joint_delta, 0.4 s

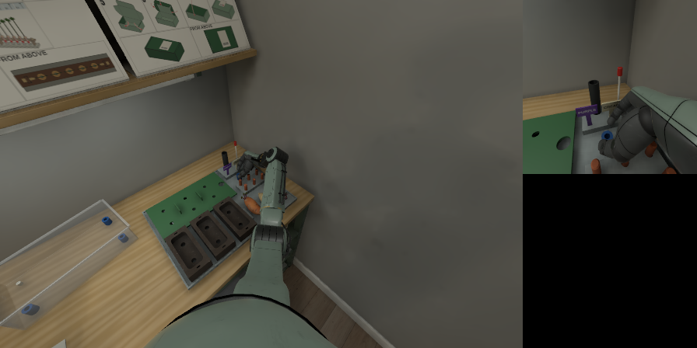R joints 23 41 61 41 -72 -8, 808 -109 58, 7 57 -82, 100 -9 2, 19, tips 19 30 148, 20 83 150, 8 52 89, -14 48 80. Torso joints 626. Base. Camera 108 -22 748, 68 -19 -71, -27 -96 0

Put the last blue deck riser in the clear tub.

R500496485506519483500t501500500i500500500m500500500r500500500 B500500500
